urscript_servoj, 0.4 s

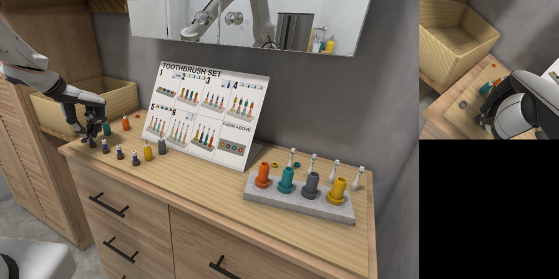R joints -16 10 125 -65 28 77, 596 95 70, 0 0 -100, 95 -31 0, 3, tips 22 53 176, 34 79 178, 9 76 178, -14 57 89, -30 56 80. Torso joints 520. Camera -77 -392 455, 87 9 -49, 11 -99 2
servoj([-0.2817, 0.1728, 2.1792, -1.1283, 0.4803, 1.3390])
rq_move(249)
set_thumb([0.022, 0.053, 0.176])
set_index([0.034, 0.079, 0.178])
set_middle([0.009, 0.076, 0.178])
set_ring([-0.014, 0.057, 0.089])
set_little([-0.030, 0.056, 0.080])
set_torso([0.520])

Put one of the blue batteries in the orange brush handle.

servoj([-0.2809, 0.1343, 2.1663, -1.0452, 0.5136, 1.2289])
rq_move(255)
set_thumb([0.022, 0.059, 0.175])
set_index([0.034, 0.076, 0.177])
set_middle([0.009, 0.073, 0.177])
set_ring([-0.014, 0.058, 0.084])
set_little([-0.030, 0.058, 0.076])
